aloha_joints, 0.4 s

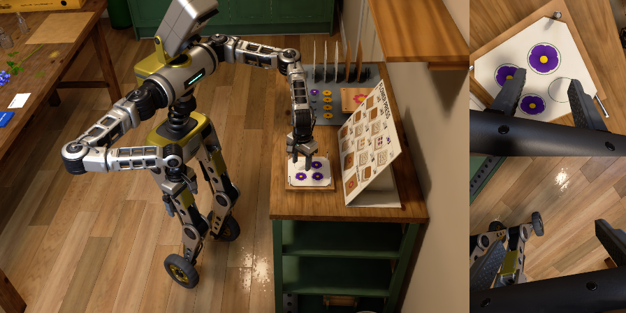R joints 92 89 -99 131 -94 85 -137, 300 -341 124, 0 0 -100, 0 -100 0, 110. L joints 87 16 -100 70 91 -79 -48, 522 68 82, 0 0 -100, -98 20 0, 52. Torso joints 459. Base. Camera 1127 -1038 1253, -48 57 -67, 81 58 -8
[1.527, 0.283, -1.751, 1.228, 1.595, -1.374, -0.830, 0.47, 1.609, 1.553, -1.727, 2.292, -1.647, 1.482, -2.398, 1.00, 0.459, 0.000, 0.000, 0.000]

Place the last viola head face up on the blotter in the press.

[1.566, 0.598, -1.766, 1.551, 1.572, -1.375, -0.572, 0.47, 1.602, 1.553, -1.733, 2.292, -1.656, 1.472, -2.398, 1.00, 0.462, 0.000, 0.000, 0.000]
